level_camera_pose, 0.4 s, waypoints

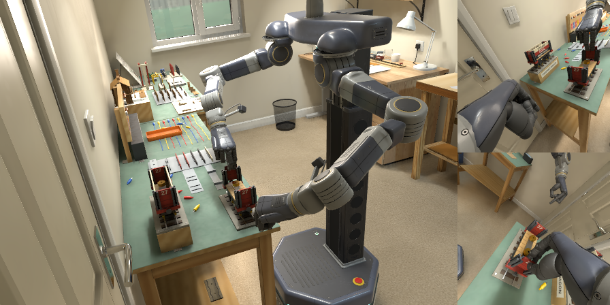R -58 581 1101, 0 100 -3, 27 -3 -96, 0, tips 14 38 124, 23 53 126, 7 53 125, -10 43 56, -22 42 51. L 41 574 751, -13 92 37, 95 23 -23, 0, tips 21 -44 81, 17 -48 125, 6 -44 74, -10 -40 66, -22 -39 60. Base. Camera 719, -5 43 90, 99 11 0
R485645525500600497527497404000t500500500i500500500m500500500r500500500l500500500 L510643438487592537595523477000t500500500i500500500m500500500r500500500l500500500 B500500500

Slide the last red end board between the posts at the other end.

R485649525501600497528497404000t500510497i499496499m499495498 L510644438r501500500
